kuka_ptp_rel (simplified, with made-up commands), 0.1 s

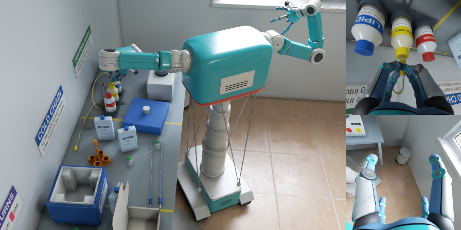R joints -10 59 90 138 -56 114 -57, 178 -438 411, 67 34 -67, 18 -94 -29, 126, tips 0 -73 123, 72 0 123, 0 72 123, -72 0 123. L joints 45 100 -66 133 55 -94 91, 300 545 175, 5 63 -77, -78 -46 -42, 6, tips 0 2 121, 7 0 121, 0 -17 122, -14 0 122. Torso joints 491. Base. Camera -1317 828 1485, 66 -27 -70, -37 -93 0

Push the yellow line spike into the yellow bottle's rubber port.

R: PTP_REL {A1 0.00, A2 0.14, A3 -0.07, A4 0.11, A5 0.02, A6 -0.14, A7 0.17}
L: PTP_REL {A1 -0.46, A2 -0.13, A3 -0.26, A4 -0.34, A5 -0.53, A6 0.53, A7 0.06}
L: GRIP(0.0)
L: SET_thumb({thumb_x 0.0, thumb_y -2.1, thumb_z -2.1})
L: SET_index({index_x -2.0, index_y 0.0, index_z -3.0})
L: SET_middle({middle_x 0.0, middle_y 2.0, middle_z -3.0})
L: SET_ring({ring_x 3.1, ring_y 0.0, ring_z -3.1})
